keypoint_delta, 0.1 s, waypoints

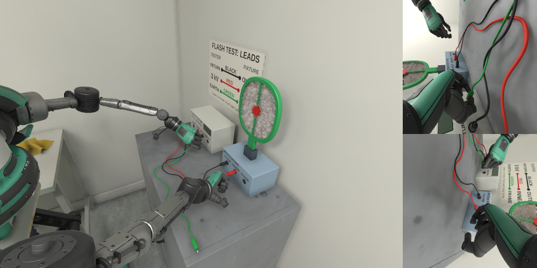R 88 545 456, 73 68 4, -6 1 100, 13, tips 17 27 107, 18 67 108, 6 43 74, -10 40 65, -21 40 58. L -8 564 776, 65 69 33, -46 0 89, 3, tips 17 -33 107, 18 -58 108, 7 -46 62, -10 -44 56, -22 -42 51. Base. Camera 1507, 0 54 84, 100 0 0

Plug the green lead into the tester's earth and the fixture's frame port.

R484498497488501455505501463t500499499i500499500m500500500r500500500l500500502 L500500500502500497498500505t501489494i502511493m500500500r500500500l500499500 B500500500
